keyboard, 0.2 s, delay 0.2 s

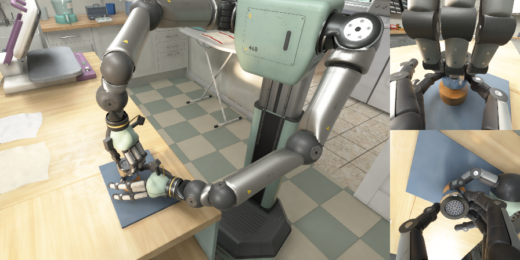R -203 519 532, 1 100 1, 89 0 -46, 53, tips 0 -37 144, 23 26 146, 0 34 147, -23 26 147. L -197 561 530, -90 11 42, 42 1 91, 43, tips 0 31 145, 23 -77 145, 0 -30 146, -23 -79 144. Base. Camera 619, 1 59 81, 100 -1 0

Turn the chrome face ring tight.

R> a1 e24 x15 L> x15
